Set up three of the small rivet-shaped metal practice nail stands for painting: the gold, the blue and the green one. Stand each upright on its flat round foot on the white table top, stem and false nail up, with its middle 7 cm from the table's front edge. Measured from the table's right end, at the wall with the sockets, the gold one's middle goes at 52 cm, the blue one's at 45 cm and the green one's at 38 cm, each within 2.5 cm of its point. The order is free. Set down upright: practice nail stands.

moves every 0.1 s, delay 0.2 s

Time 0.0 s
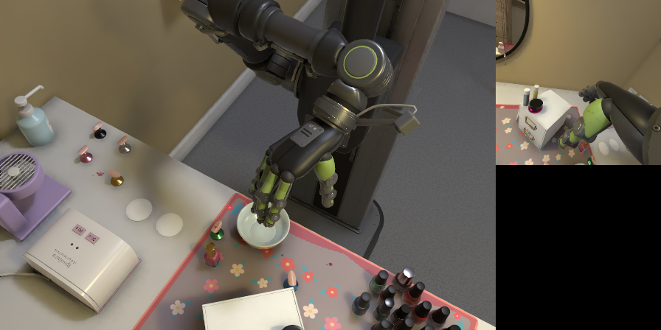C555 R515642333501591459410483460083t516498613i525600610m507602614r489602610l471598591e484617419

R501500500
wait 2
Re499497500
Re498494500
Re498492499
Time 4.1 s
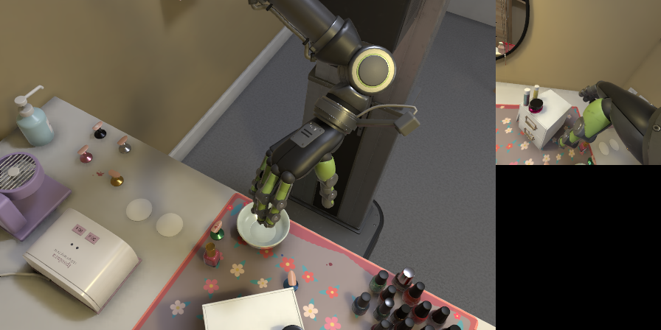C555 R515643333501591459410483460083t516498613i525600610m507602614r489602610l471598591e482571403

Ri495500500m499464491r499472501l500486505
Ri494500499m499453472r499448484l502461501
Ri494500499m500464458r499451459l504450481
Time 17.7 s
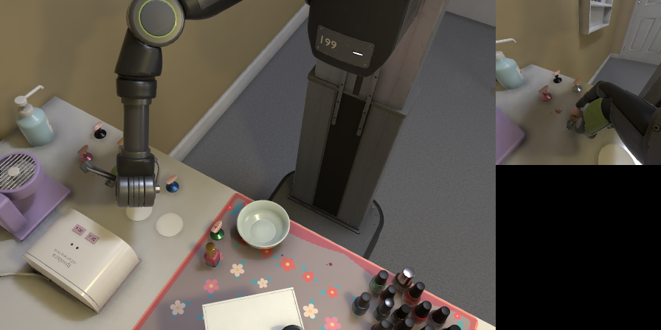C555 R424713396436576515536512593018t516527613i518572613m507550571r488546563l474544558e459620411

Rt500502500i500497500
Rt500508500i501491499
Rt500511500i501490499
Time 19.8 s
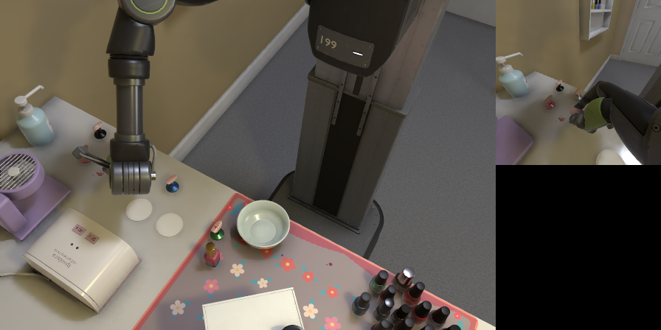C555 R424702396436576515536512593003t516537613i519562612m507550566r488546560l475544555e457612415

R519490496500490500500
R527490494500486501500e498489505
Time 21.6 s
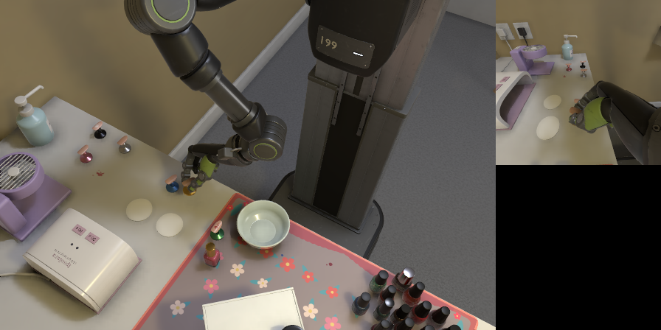C555 R468703383454575453439512578003t517537613i519562612m507550566r488546560l475544555e464607402

R503519500500497500500
R501513500
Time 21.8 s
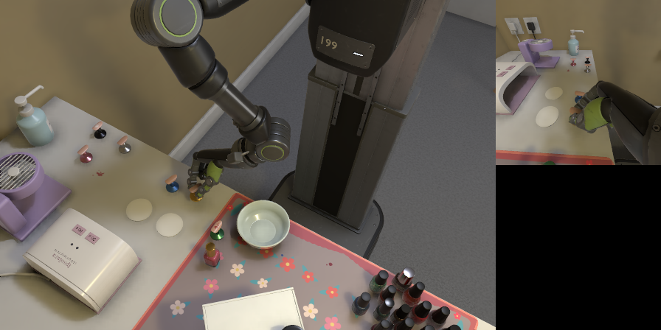C555 R471708383458575449433512574003t517537613i519562612m507550566r488546560l475544555e467610399

R500509500t500503499i501497500
Rt500501500i500499500
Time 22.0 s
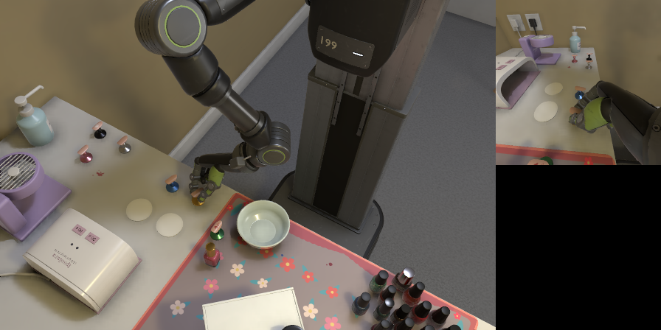C555 R471711383458575449432512573003t517537613i519562612m507550566r488546560l475544555e468614398

R501501500t500499500i500501500
Rt500498500
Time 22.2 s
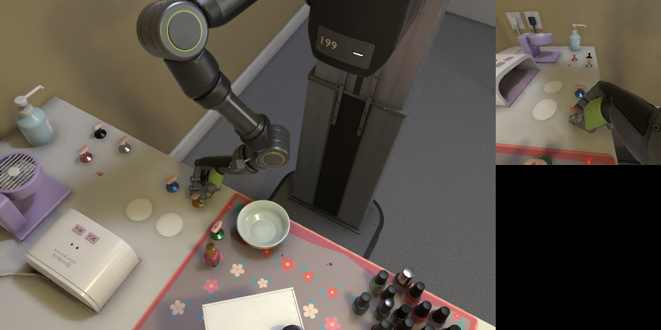C555 R471713383458575449432512573003t517537613i520562612m507550566r488546560l475544555e468615398

Rt500498500i499502500
Rt500497500i499503500
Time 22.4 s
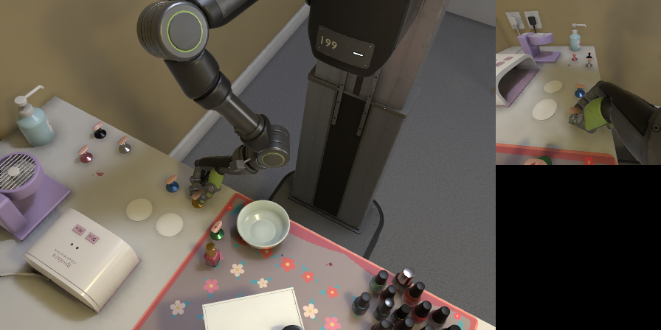C555 R471713383458575449432512573004t517536613i519562612m507550566r488546560l475544555e469615398

Rt500493500i499506501m500500501r500500501
Rt500493500i499507501m500500503r500500502l500500501
Ri499507501m500500503
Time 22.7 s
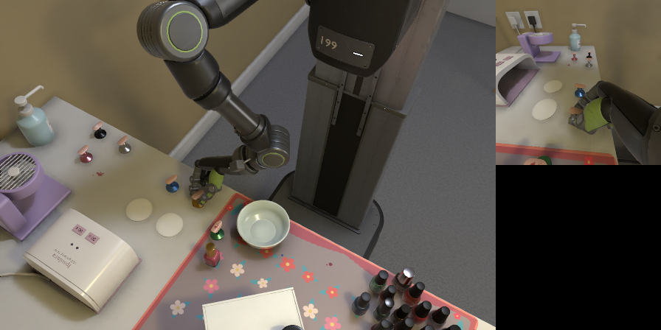C555 R471713383459575449432512573007t517534613i519564612m507550566r488546560l475544555e469616398

Rm500500503r500500502l499500502
Ri500503500r500500502l500500502
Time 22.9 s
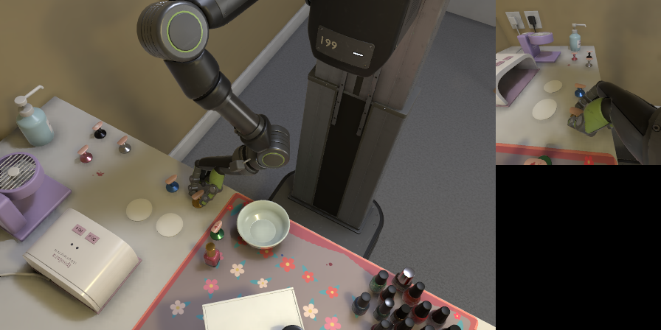C555 R471713383459575449432512573013t517530613i518569613m507550567r488546561l475544555e469616398

Ri500501500l500500502
Rm500500501
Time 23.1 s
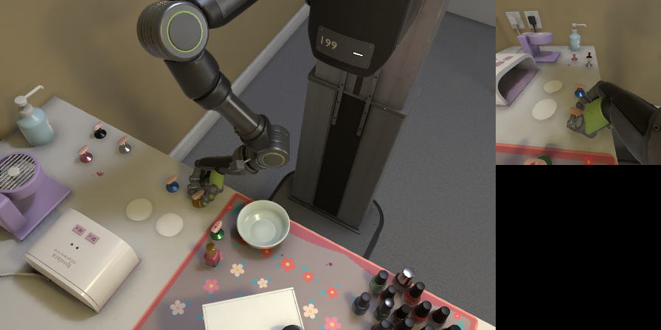C555 R471713383459575449432512573017t517528613i518572613m507550569r488546562l474544556e469616398

hold
hold
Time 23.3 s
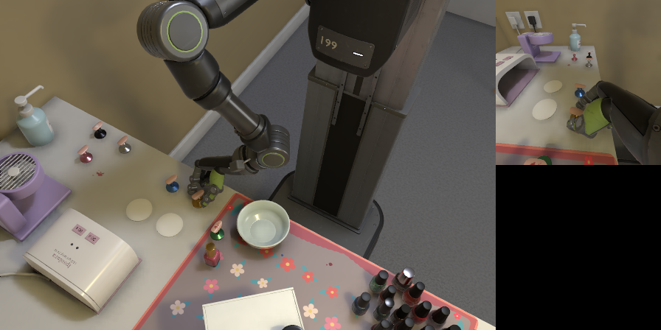C555 R471713383459575449432512573017t516527613i518572613m507550570r488546563l474544558e469615398

R502495502
R504489504
R507482506
R510478506501499500500
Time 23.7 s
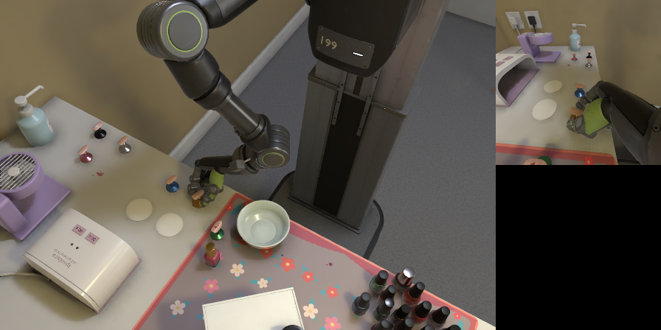C555 R471713383459575449432512573017t516527613i518572613m507550571r488546563l474544558e468615398

R516479494503496498500
R521483480504493497500
